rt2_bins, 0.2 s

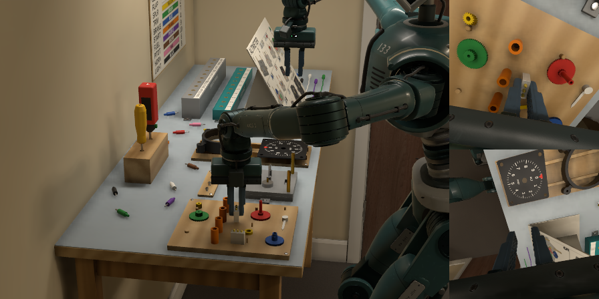R 351 -239 215, -1 -1 -100, 100 1 -1, 24. L 429 267 33, 0 0 -100, -99 -16 0, 11. Base. Camera 181 1768 809, 17 -91 -38, -98 -18 -1

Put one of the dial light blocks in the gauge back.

0 128 128 128 128 128 128 200 128 123 150 128 128 128 254 128 128 128
